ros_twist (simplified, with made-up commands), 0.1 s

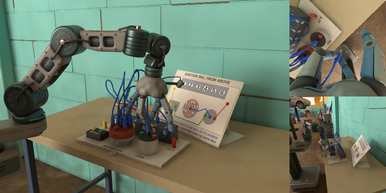R 503 -364 187, -2 14 -99, -100 -10 0, 9, tips 0 -14 155, 98 0 155, 0 14 157, -98 0 156. Base. Camera -180 -1007 529, 69 67 -27, 69 -72 -2

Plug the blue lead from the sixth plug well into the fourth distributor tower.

twist: {linear: {x: -0.036, y: -0.048, z: 0.003}, angular: {x: 0.01, y: 0.00, z: -0.06}}
gripper: {position: 0.000}
thumb: {thumb_x: 0.000, thumb_y: 0.000, thumb_z: 0.000}
index: {index_x: 0.000, index_y: 0.000, index_z: 0.000}
middle: {middle_x: 0.000, middle_y: 0.000, middle_z: 0.000}
ring: {ring_x: 0.000, ring_y: 0.000, ring_z: 0.000}
cmd_vel: {linear: {x: 0.000, y: 0.000}, angular: {z: 0.08}}
